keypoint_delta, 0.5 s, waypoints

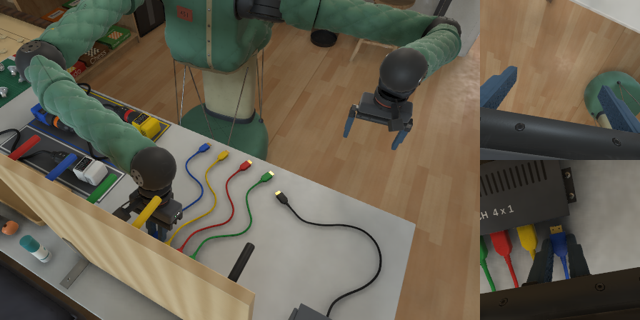R -196 724 338, -12 97 -23, -88 0 47, 19. L 334 621 555, 0 100 0, -94 0 35, 110. Camera 743, 0 79 61, 100 0 0

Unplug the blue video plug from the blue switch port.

R500503500513500495487500509 L500501499
